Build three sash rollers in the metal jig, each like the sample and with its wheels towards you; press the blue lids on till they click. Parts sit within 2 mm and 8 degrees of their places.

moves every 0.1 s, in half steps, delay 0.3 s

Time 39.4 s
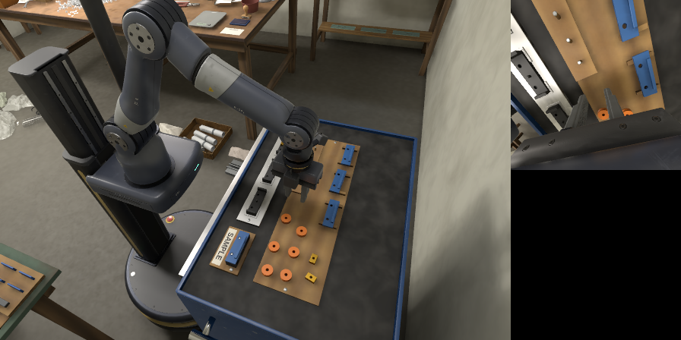C548 R513668359501600500586499449032e447567392

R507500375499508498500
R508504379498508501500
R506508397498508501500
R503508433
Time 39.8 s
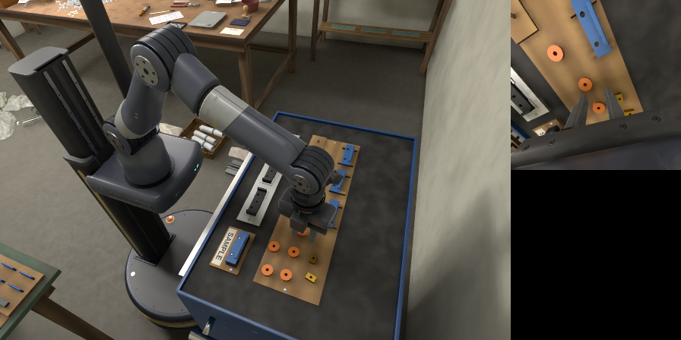C548 R515668331501600500583499444032e451577378

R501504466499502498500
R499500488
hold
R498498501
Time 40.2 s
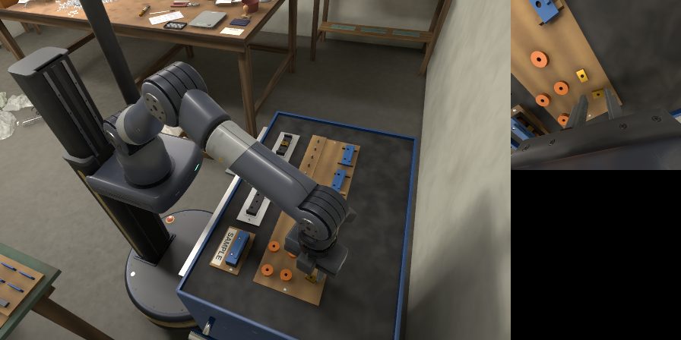C548 R516670315501600500581499441032e455586368

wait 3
R499498503
R499498506
hold
R498498501
